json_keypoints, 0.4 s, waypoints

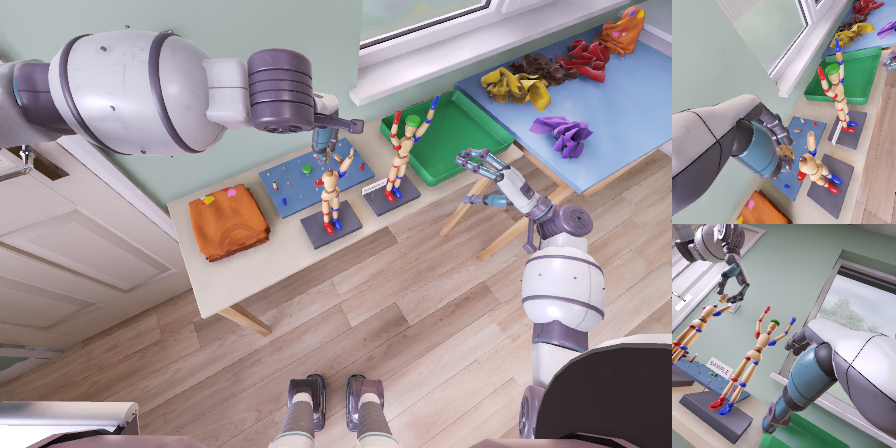R 591 -353 895, 56 66 -50, 33 38 87, 119, tips 21 -14 152, 30 130 154, 6 130 154. L 547 29 1055, 2 -1 -100, -99 17 -2, 17, tips 21 -39 153, 34 -76 155, 9 -78 155. Base. Camera 121 1 1507, 48 0 -88, 1 -100 0
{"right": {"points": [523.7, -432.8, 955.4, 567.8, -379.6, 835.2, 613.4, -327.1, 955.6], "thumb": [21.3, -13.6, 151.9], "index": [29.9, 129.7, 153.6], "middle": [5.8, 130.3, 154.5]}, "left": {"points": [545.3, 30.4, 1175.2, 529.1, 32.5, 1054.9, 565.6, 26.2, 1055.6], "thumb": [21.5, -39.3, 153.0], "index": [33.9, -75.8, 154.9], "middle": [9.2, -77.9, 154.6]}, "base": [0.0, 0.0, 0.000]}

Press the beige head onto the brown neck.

{"right": {"points": [524.0, -432.8, 955.0, 568.0, -379.7, 834.7, 613.7, -327.1, 955.0], "thumb": [21.2, -13.5, 151.9], "index": [30.0, 129.5, 153.6], "middle": [5.7, 130.2, 154.5]}, "left": {"points": [539.0, 27.2, 1174.8, 528.8, 28.5, 1054.7, 550.9, 24.7, 1054.9], "thumb": [23.5, -56.8, 147.9], "index": [32.1, -66.6, 151.9], "middle": [8.5, -69.7, 151.5]}, "base": [0.0, -0.1, 0.000]}
